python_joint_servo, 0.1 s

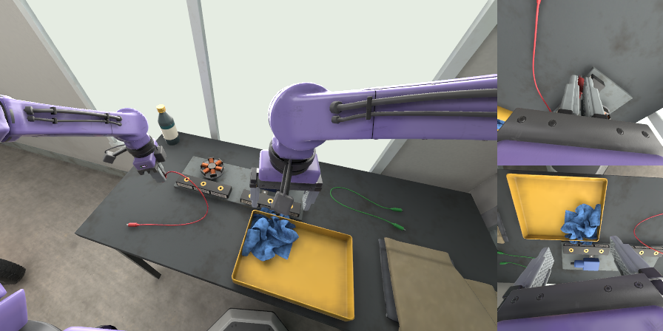R joints 151 23 58 118 -16 -82 92, 356 -45 1003, 0 0 -100, 0 100 0, 94. L joints 140 34 13 98 -26 -58 -44, 519 318 841, 2 -6 -100, 97 24 0, 11. Torso joints 659. Base. Camera 128 5 1372, 65 4 -76, 7 -100 0
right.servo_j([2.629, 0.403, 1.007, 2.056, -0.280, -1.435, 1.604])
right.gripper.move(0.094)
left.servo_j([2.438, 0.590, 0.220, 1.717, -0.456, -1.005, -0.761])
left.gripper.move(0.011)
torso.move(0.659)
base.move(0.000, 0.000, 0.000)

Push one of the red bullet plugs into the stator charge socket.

right.servo_j([2.628, 0.402, 1.007, 2.055, -0.280, -1.435, 1.604])
left.servo_j([2.375, 0.684, 0.291, 1.681, -0.390, -0.913, -0.793])
left.gripper.move(0.000)
